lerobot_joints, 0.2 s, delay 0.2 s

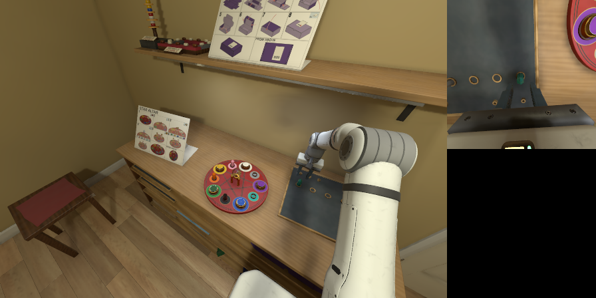R joints -13 46 82 0 51 8, 673 147 98, 0 1 -100, -8 100 1, 36. Torso joints 483. Base. Camera -5 196 743, 63 42 -65, 55 -83 0
{"j1.pos": -13.4, "j2.pos": 46.2, "j3.pos": 82.2, "j4.pos": 0.3, "j5.pos": 51.2, "j6.pos": 8.4, "grip.pos": 32, "t1.pos": 482.8, "forward.pos": 0.0, "left.pos": 0.0, "turn_left.pos": 0.0}

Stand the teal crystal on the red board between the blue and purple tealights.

{"j1.pos": -13.2, "j2.pos": 47.4, "j3.pos": 82.0, "j4.pos": 0.2, "j5.pos": 50.0, "j6.pos": 8.3, "grip.pos": 32, "t1.pos": 482.9, "forward.pos": -0.1, "left.pos": 0.0, "turn_left.pos": 0.0}
